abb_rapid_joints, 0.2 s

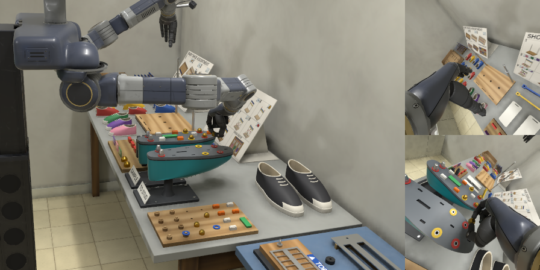R joints 16 91 -102 56 136 -64 -70, 549 13 193, -2 5 -100, -14 99 5, 5, tips 18 32 106, 19 60 108, 6 46 62, -10 42 56, -22 41 51. L joints 56 100 -57 55 44 -104 53, 539 560 428, -1 0 -100, -34 -94 0, 96, tips 15 12 123, 21 -106 124, 4 -106 125, -13 -107 122, -28 -104 102. Torso joints 644. Base. Camera -42 -1451 753, 33 88 -33, 94 -33 6
T_ROB_R: MoveAbsJ [15.9,91.3,-101.5,55.8,135.7,-63.9,-70.5], vmax, fine, tool0;
T_ROB_R: g_MoveTo 5.3;
T_ROB_R: Set_thumb [17.6,32.4,106.5];
T_ROB_R: Set_index [18.6,59.7,108.0];
T_ROB_R: Set_middle [6.4,45.5,62.4];
T_ROB_R: Set_ring [-10.0,42.2,56.2];
T_ROB_R: Set_little [-21.7,41.3,51.2];
T_ROB_L: MoveAbsJ [56.3,100.0,-57.2,54.5,43.6,-103.7,53.4], vmax, fine, tool0;
T_ROB_L: g_MoveTo 96.0;
T_ROB_L: Set_thumb [15.1,12.0,123.1];
T_ROB_L: Set_index [21.1,-105.7,124.2];
T_ROB_L: Set_middle [4.0,-106.2,125.3];
T_ROB_L: Set_ring [-12.5,-106.9,121.5];
T_ROB_L: Set_little [-28.1,-104.4,102.2];
Set_torso [644.5];
Set_base [0.0,0.0,0.0];

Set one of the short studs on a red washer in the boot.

T_ROB_R: MoveAbsJ [14.8,89.5,-101.7,54.4,134.6,-62.6,-70.9], vmax, fine, tool0;
T_ROB_R: g_MoveTo 0.0;
T_ROB_R: Set_thumb [18.1,40.6,102.6];
T_ROB_R: Set_index [20.1,50.7,103.0];
T_ROB_R: Set_middle [6.4,45.6,62.3];
T_ROB_R: Set_ring [-10.1,42.4,56.0];
T_ROB_R: Set_little [-21.4,41.3,51.2];
T_ROB_L: MoveAbsJ [56.3,100.0,-57.1,54.7,43.6,-103.8,53.5], vmax, fine, tool0;
